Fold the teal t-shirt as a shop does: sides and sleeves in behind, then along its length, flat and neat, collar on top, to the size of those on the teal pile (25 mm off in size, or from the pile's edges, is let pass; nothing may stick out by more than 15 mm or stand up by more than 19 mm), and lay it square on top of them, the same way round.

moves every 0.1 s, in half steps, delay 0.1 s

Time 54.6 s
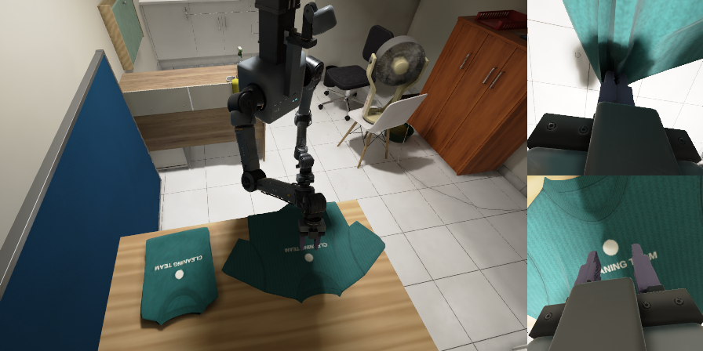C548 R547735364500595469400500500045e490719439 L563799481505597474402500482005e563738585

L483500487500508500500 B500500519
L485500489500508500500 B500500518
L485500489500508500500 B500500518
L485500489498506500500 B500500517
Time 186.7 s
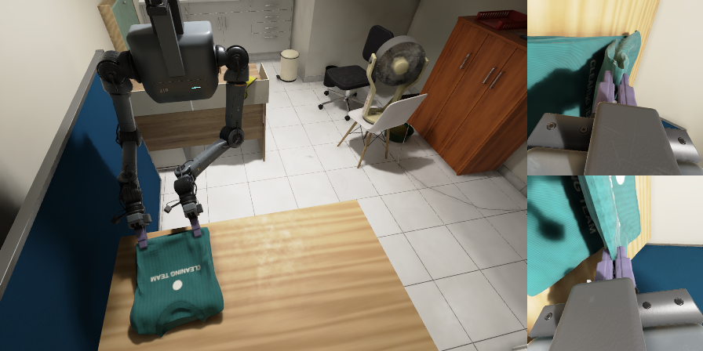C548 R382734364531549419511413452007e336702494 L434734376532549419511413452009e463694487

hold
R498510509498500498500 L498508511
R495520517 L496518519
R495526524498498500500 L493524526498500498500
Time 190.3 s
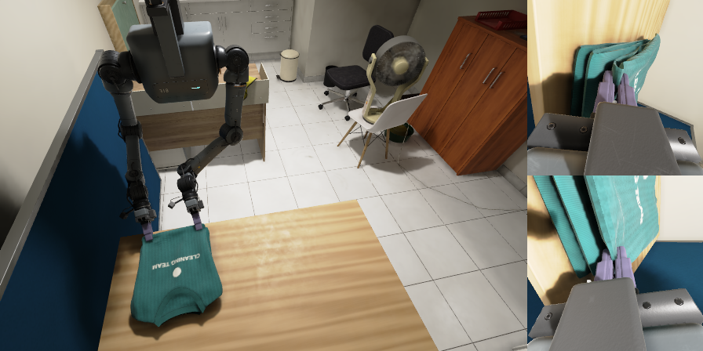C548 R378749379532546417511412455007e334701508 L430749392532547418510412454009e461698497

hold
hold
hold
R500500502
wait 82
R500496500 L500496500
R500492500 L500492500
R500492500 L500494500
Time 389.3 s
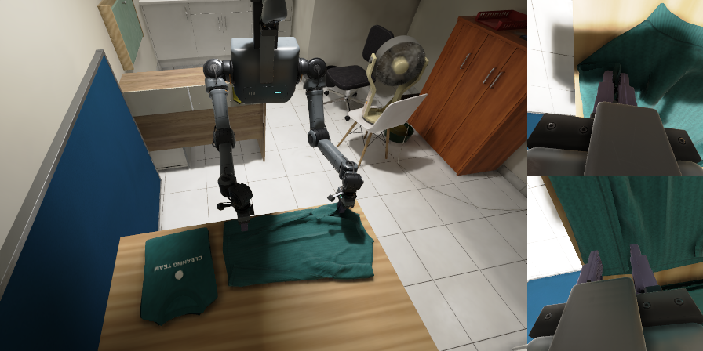C548 R479746396500600500518500402041e455694480 L595760424500600500518500402009e574716510

L500500498500500500497
hold
L500500498
hold
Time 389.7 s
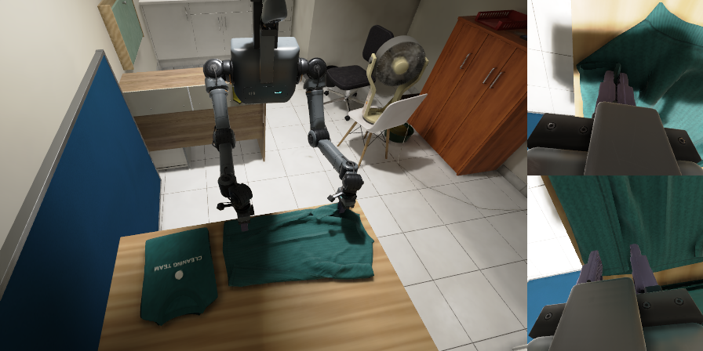C548 R479746396500600500518500402041e455694480 L595759424500600500518500402007e574715510

L502500498
hold
hold
hold
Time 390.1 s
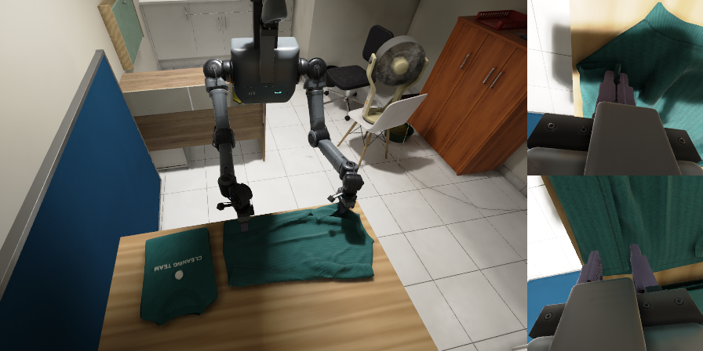C548 R479746396500600500518500402041e455694480 L595759423500600500518500402006e575715510

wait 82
L500496502498500500500
L500490502496500499500
L498486502493500497500
L499484504491500498500
L499480504492500500500
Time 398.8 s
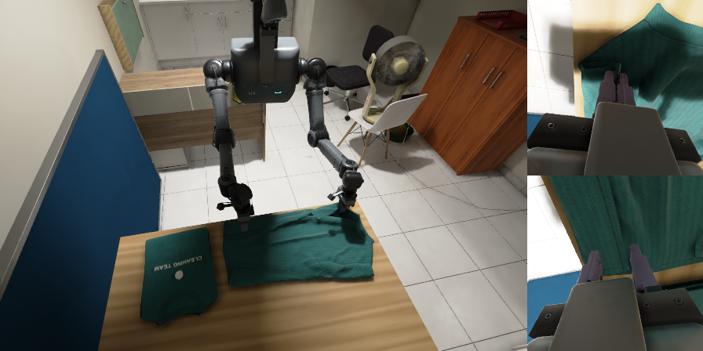C548 R479746396500600500518500402041e455694480 L595758424501600497518497402006e574716511

L499480504492500500500
L499480504491500498500
L499482504491500498500
L499486504494500499500
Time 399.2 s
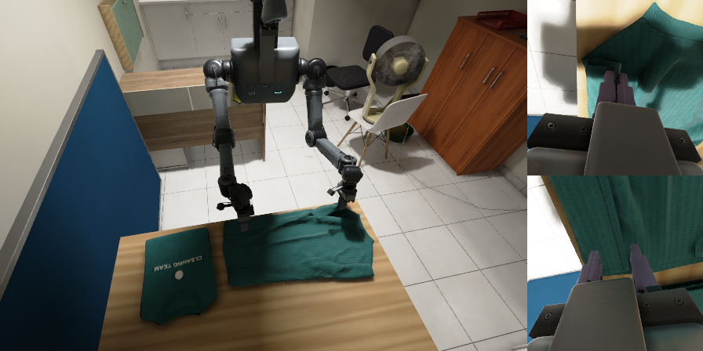C548 R479746396500600500518500402041e455694480 L595753425502599490518490402006e572719514

L500490502496500499500
L500494500
L500498500
hold
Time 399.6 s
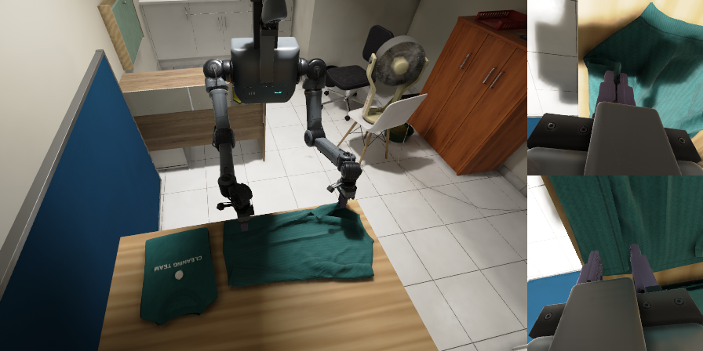C548 R479746396500600500518500402041e455694480 L595751425503599486518486403006e571720516

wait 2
L500498502498500500500
L499496506496500499500
L498494509491500498500
L497490513489500498500
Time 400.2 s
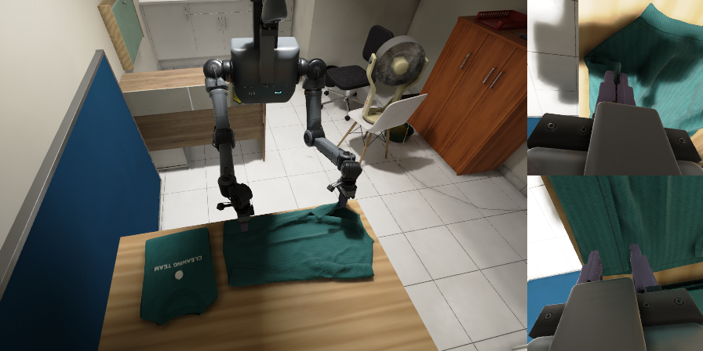C548 R479745396500600500518500402041e455694480 L595750426503599485518485403006e570720517

L496486519487500497500
L496486521483500497500
L497488525479500496500
L495488527479500496500
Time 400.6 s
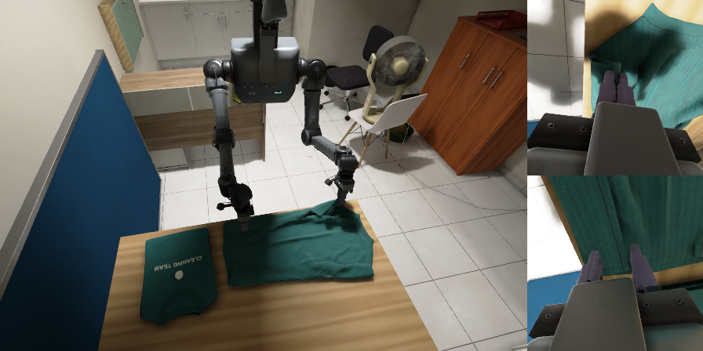C548 R479746396500600500518500402041e455694480 L594747430505597474518474405006e567724524

L493490528479500496500
L495494526476500495500
L495498527476500495500
L496502529479500496500
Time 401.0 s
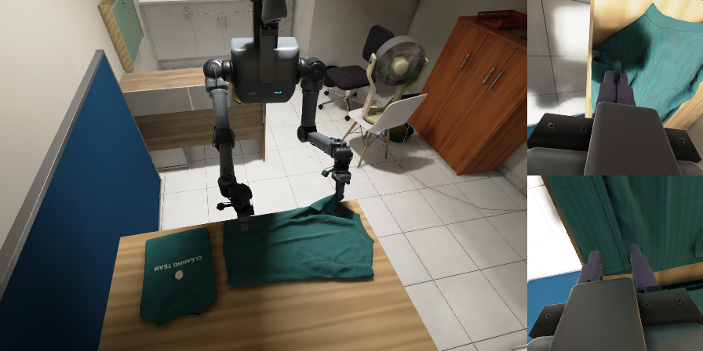C548 R479745396500600500518500402041e455694480 L593745436508590458517457411006e564729538

L496504529481500496500
L493508528481500496500e517508574
L495512527479500496500e536504585
L496514529479500496500e549498592
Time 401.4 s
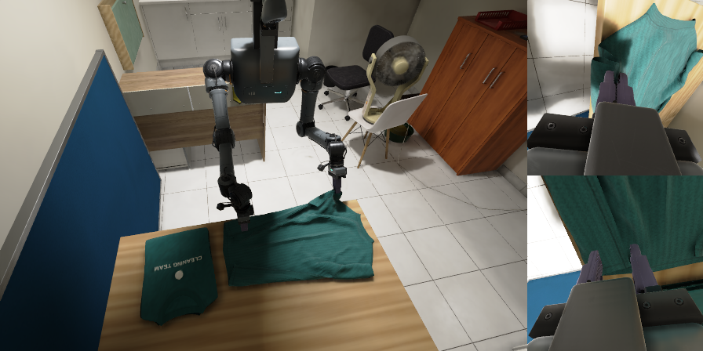C548 R479745396500600500518500402041e455694480 L592746442511582444515443419006e565732554

L496514529479500496500e558490592
L493516528479500496500e557482588
L493518524479500496490e545478579
L495518524479500496500e528478568
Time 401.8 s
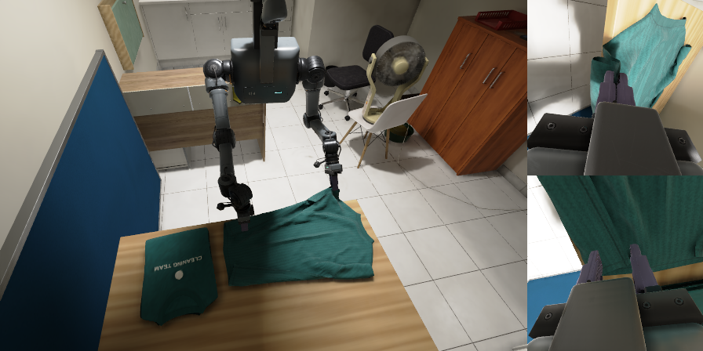C548 R479746396500600500518500402041e455694480 L591749449513572432513431429006e577730574

L496520521481500496500e512482559
L496522521481500496500
L498522519483500495500
L497522515485500497500
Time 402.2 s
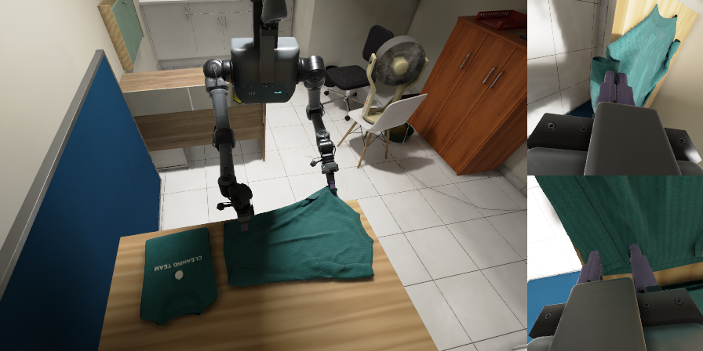C548 R479746396500600500518500402041e455694480 L590754453515560422511420441005e581725587

L498518511487500498500
L500514508489500498500
L499512506491500498500
hold
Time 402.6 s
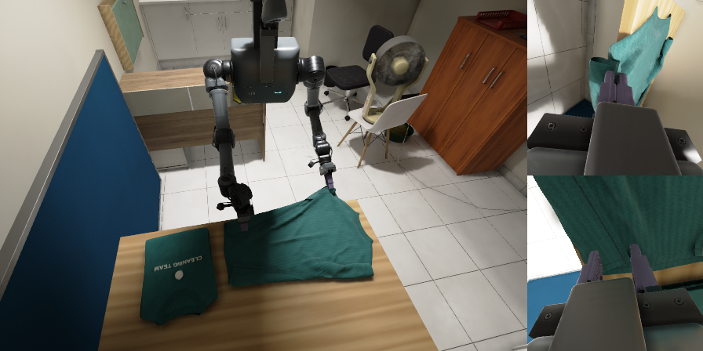C548 R479746396500600500518500402041e455694480 L589758456516552416510415449005e579724593

L500502502
hold
hold
L500500500
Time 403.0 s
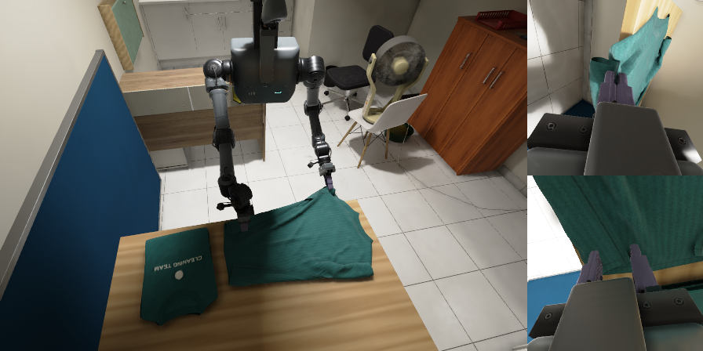C548 R479746396500600500518500402041e455694480 L589759457516550415509414451005e578723594

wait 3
L500496498
L500492498502500502500
L501486496506500501500
L503480493508500500500
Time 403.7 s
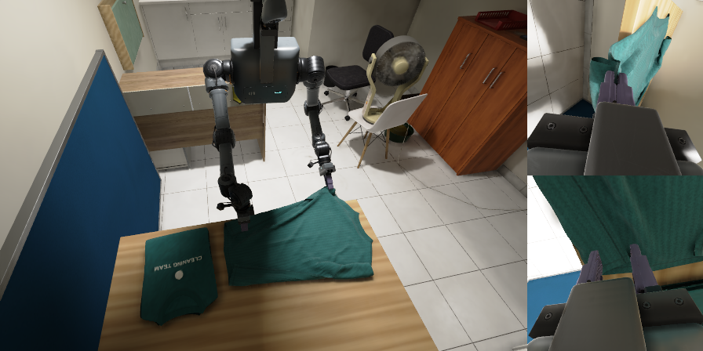C548 R479746396500600500518500402041e455694480 L589758456516551416510414450005e578723593

L502474489511500502500
L503468485513500503500
L504466481517500505500
L503464477519500504500
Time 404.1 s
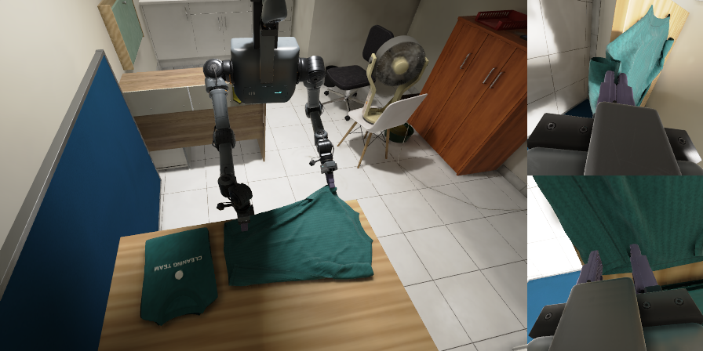C548 R479746396500600500518500402041e455694480 L590753454515558420511419443005e580725589

L505468473521500504500
L506472470521502504500e481522418
L508476468524500505500
L509480465526500505500
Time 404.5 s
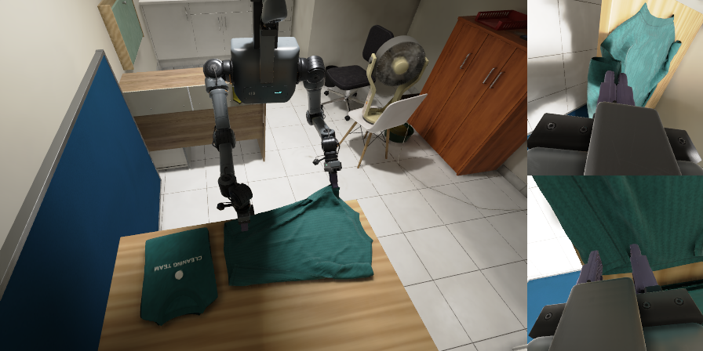C548 R479746396500600500518500402041e455694481 L591745448513570430513429431005e580729574

L506482460526500505500
L503484456526500505500
L507486456526500505500
L509488455526500505500
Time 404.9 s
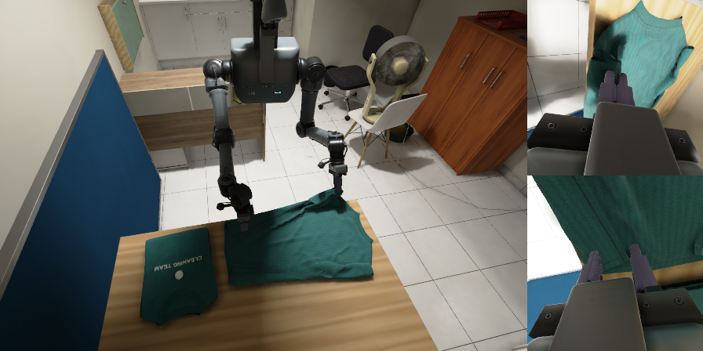C548 R479745396500600500518500402041e455694481 L592741440510582444515443419005e563731547

L510494457526500505500
L508502458525500503500
L510508457523500503500
L510512457521500504500
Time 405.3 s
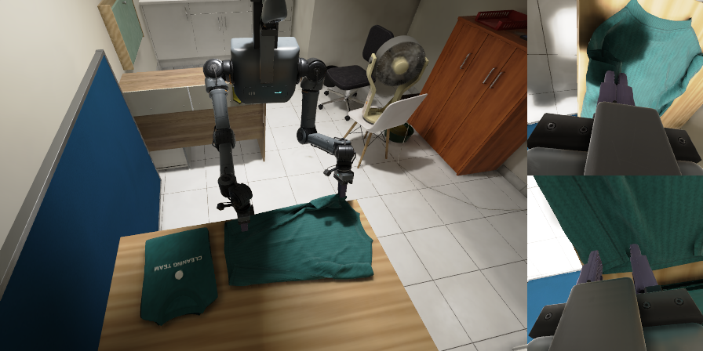C548 R479745396500600500518500402041e455694481 L594740430507592462517461410005e564725526

L510518457521500504500
L508522460521500504500
L507522462519500504500
L506524468519500504500
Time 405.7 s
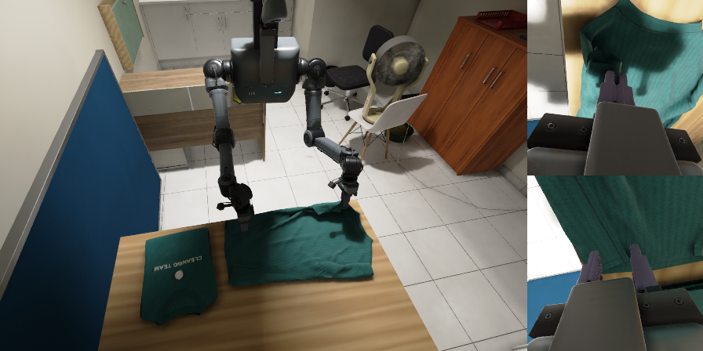C548 R479746396500600500518500402041e455694481 L596744420504597478518477404005e571718513

L507528472517500505500
L505530476515500503500
L504530481513500502500
L503530485511500502500
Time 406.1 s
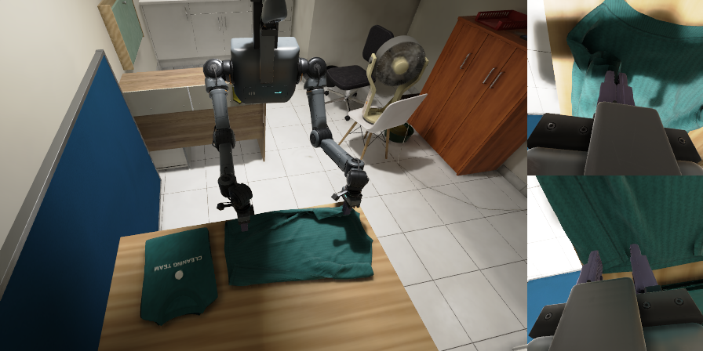C548 R479746396500600500518500402041e455694481 L597750414501600492518491402005e576710504

L502526487509500502500
L500520492506500501500
L501514496504500501500
L502510498
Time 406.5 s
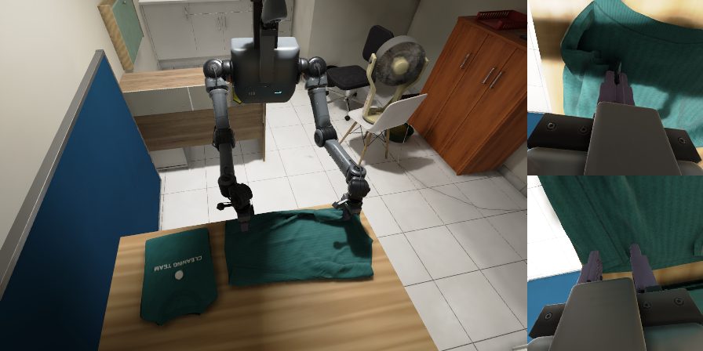C548 R479746396500600500518500402041e455694481 L598756411500600499518499402005e580705499

hold
hold
L500500500502500500500
hold
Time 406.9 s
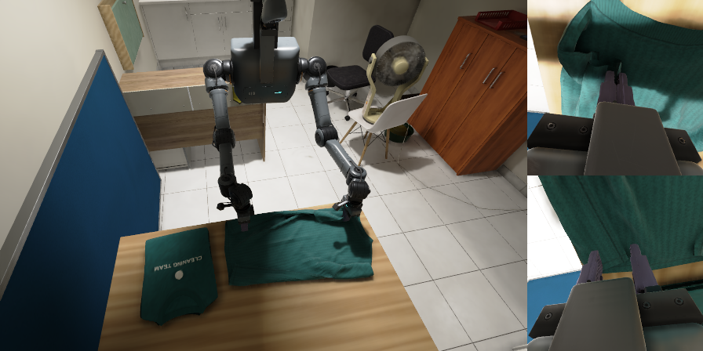C548 R479746396500600500518500402041e455694480 L598757411500600499518499402005e580704498

hold
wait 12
L500500500500500500510
L500500498500500500508
hold
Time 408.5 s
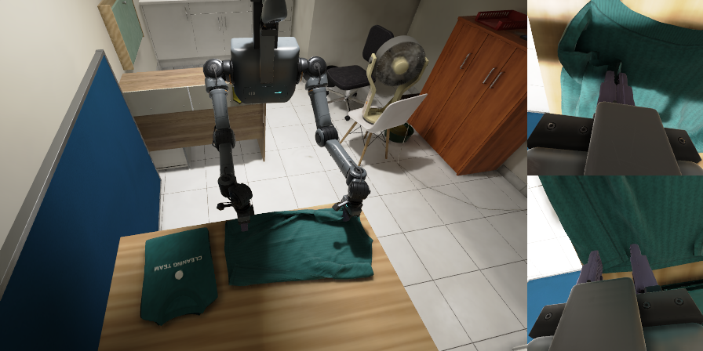C548 R479746396500600500518500402041e455694480 L598757411500600500518500402005e580703498

hold
hold
hold
hold
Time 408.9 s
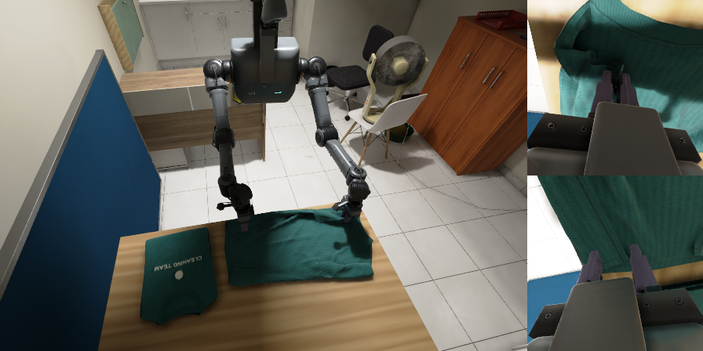C548 R479746396500600500518500402041e455694480 L598757410500600500518500402013e580703498

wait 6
L500498500
L500494500
L500492500
L500494500
L500496500
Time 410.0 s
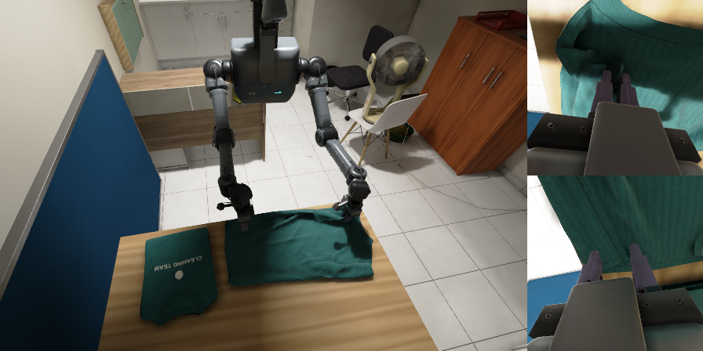C548 R479746396500600500518500402041e455694480 L598756410500600500518500402013e580703498

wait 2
L500500500500500500494
L500500500500500500494
L500500500500500500494
hold
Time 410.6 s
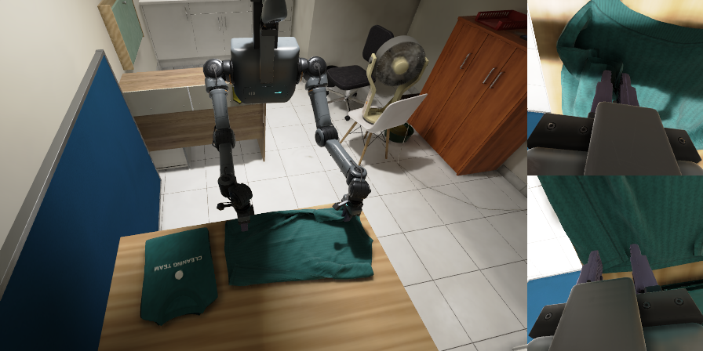C548 R479746396500600500518500402041e455694480 L598756410500600500518500402013e580703498

hold
hold
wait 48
L502504498500500500519
L501508496500500500539
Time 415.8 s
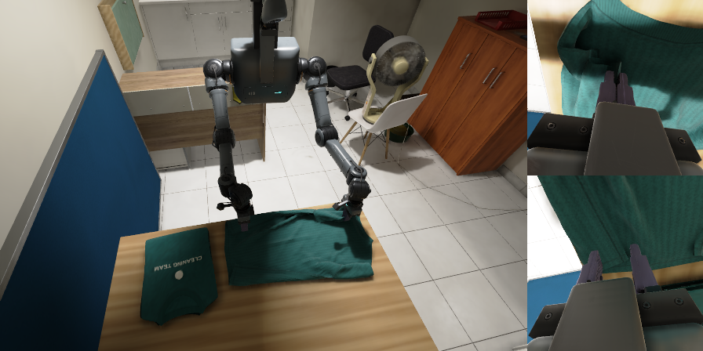C548 R479746396500600500518500402041e455694480 L598756410500600500518500402006e580703498

L502504491
L502500489500500500540
L502494489500500500538
L502490491
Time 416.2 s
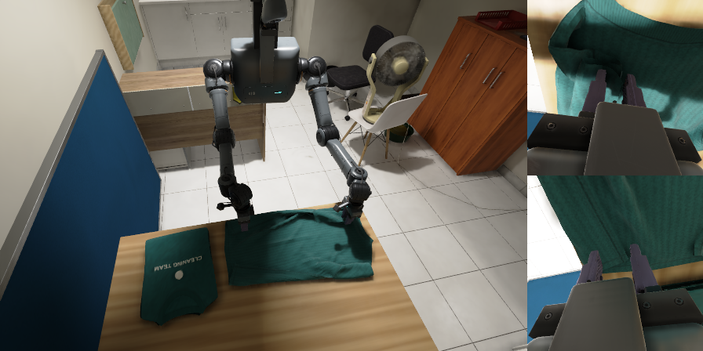C548 R479746396500600500518500402041e455694480 L598757408500600500518500402034e581701496

L501486494
L500486498
L498480500
L498472500
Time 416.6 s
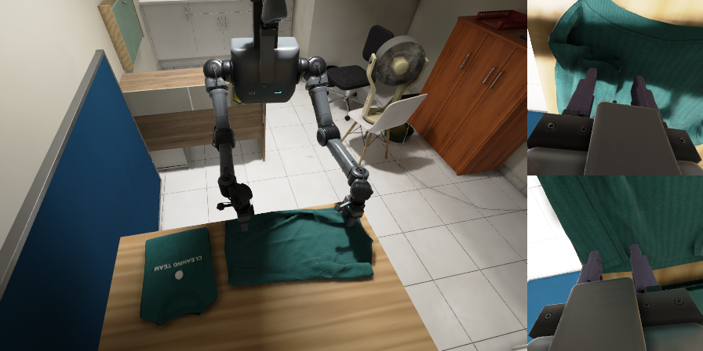C548 R479746396500600500518500402041e455694480 L598753407500600500518500402050e581699495

L496468499
L493470497
L491474498498500500500
L490476500494500499500
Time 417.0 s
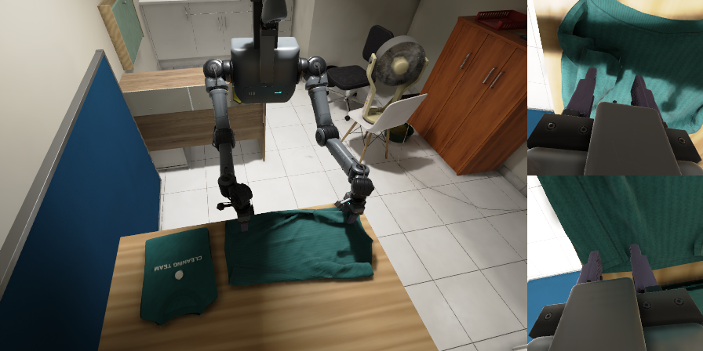C548 R479746396500600500518500402041e455694480 L597747407500600500518500402050e580699494

L484480501491500498500
L478482502491500498500
L474482501491500498500
L467484501492500500500
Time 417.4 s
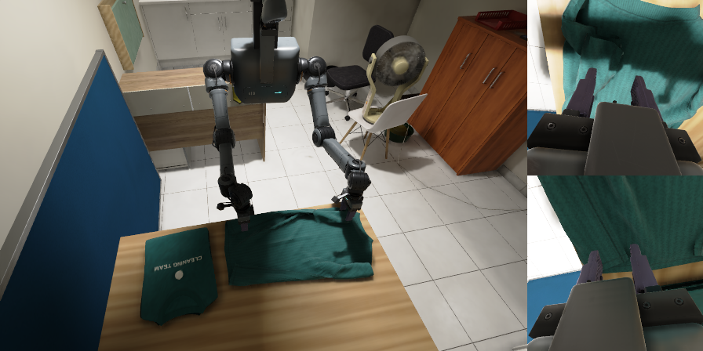C548 R479746396500600500518500402041e455694480 L593742407501600493518493402050e576703497

L465488501492500500500
L468492502493500497500e481512508
L474494501494500499500
L484498501
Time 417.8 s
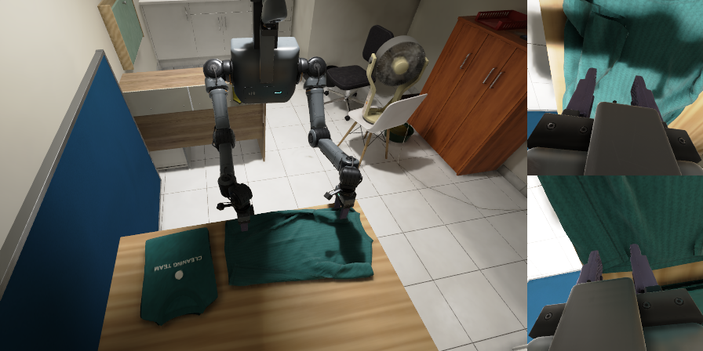C548 R479746396500600500518500402041e455694480 L586739408503599487518487402050e572706499

L492500502
hold
hold
R496502499500498500500 L494500499
R491504498500496500500 L485504499502500500497
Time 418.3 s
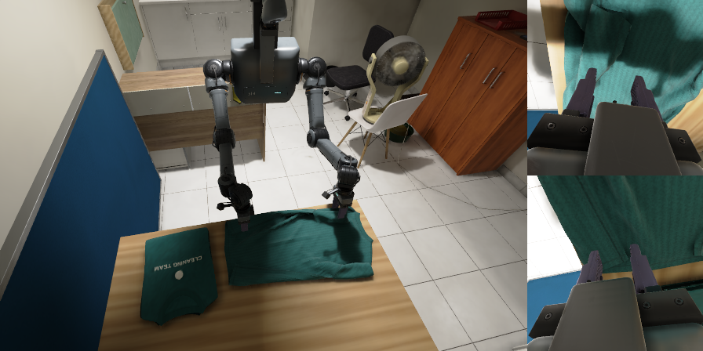C548 R479746396500600500518500402041e455694480 L585739408502599487518486403050e571707500

R485506495500492500500 L473508499504500499500
R480508494500490500497 L465510499506500501500
R476512493500488500500 L459514500506500501500
R476516493500486500500 L457518501506500501495
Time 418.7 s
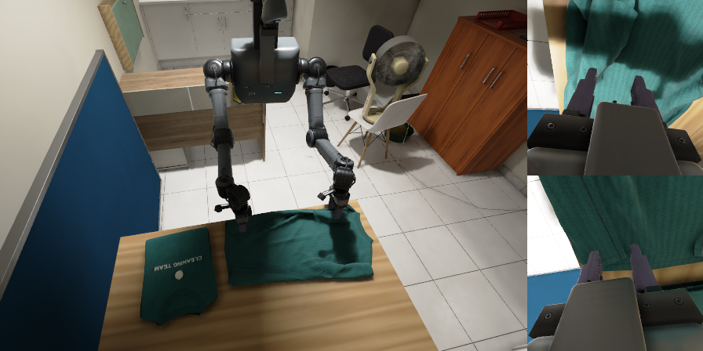C548 R476747395500600500523500403041e454693480 L579741408502599489518489402047e569707499

R478516494500484500500 L460522502509500502500
R481518496500484500500 L467522501509500502500
R485518495500486500500 L475524499507500503500
R491518496500486500500 L482526500507500503496
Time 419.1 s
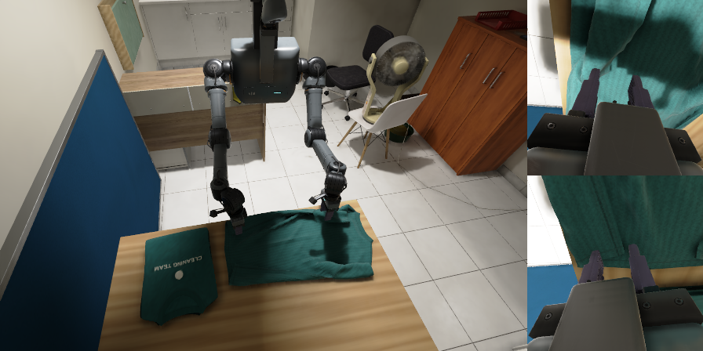C548 R471751394500600500534500406038e450692478 L571745408501600495518495402042e566706498

R495520497500488500500 L490528500506500501500
R498522498500492500500 L496528499
R498524500 L500532500502500500500
R500524502 L500538502
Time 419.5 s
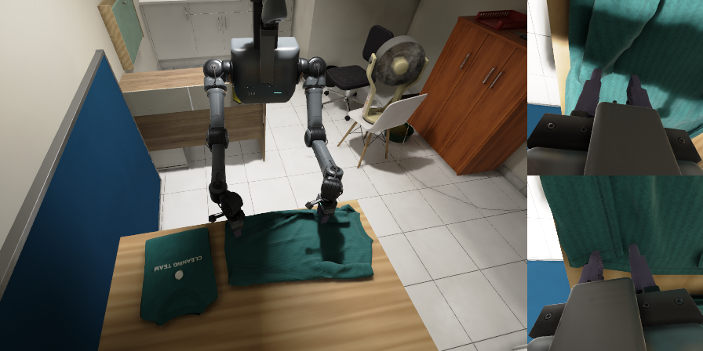C548 R470755393500600500543500410038e448690477 L568751408500600499518499402038e566705497

R500524502 L500536500
R500522500 L500532500
R500516498 L500524500
R500508500500500500495 L500516500500500500496
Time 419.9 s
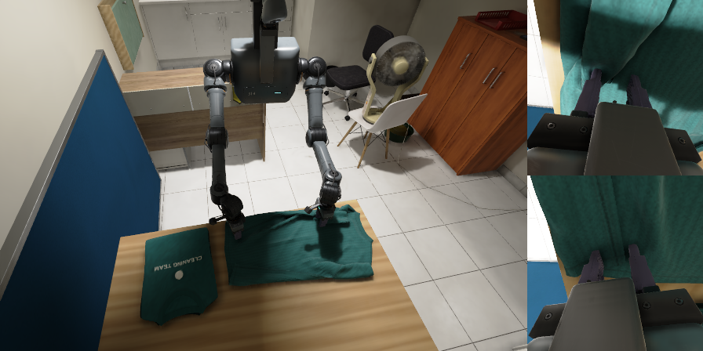C548 R469761393500600500543500410038e448689477 L568759408500600500518500402038e568705497

L498508500
R500500502500500500490 L499502504500500500493
R499500504 L499502506
R497502505500500500497 L499502504500500500495
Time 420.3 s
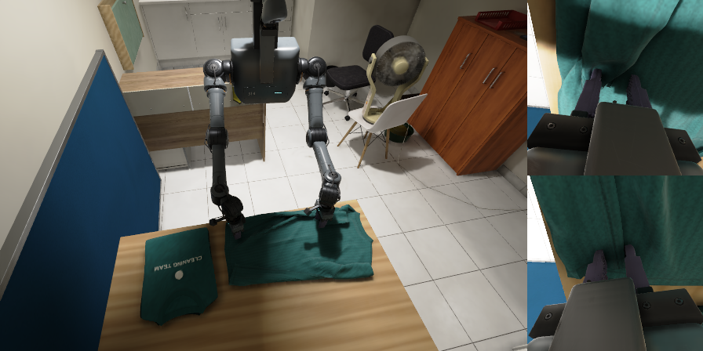C548 R469761393500600500543500410028e448689477 L568761408500600500518500402032e568705498

R497502505 L499502504
R498500502500500500497 L499500504498500500496
R499500504 L499500504
R499500504500500500496 L499502504500500500496
